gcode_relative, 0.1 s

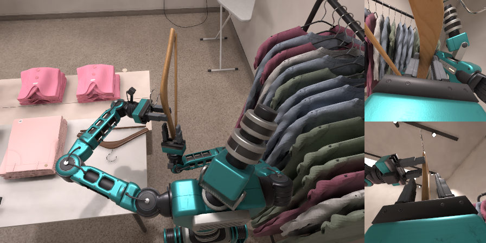R 343 126 450, 39 7 92, -39 -89 23, 50. L 360 143 522, -38 -90 21, -91 41 10, 33. Camera -187 156 1253, 57 -8 -82, -11 -99 2

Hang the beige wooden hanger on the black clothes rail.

T1 G91 G1 X0.2 Y0.1 Z0.5 A0.0 B0.0 C-0.5 S9.6
T2 G91 G1 X0.0 Y0.0 Z0.0 A0.0 B0.0 C0.0 S0.0
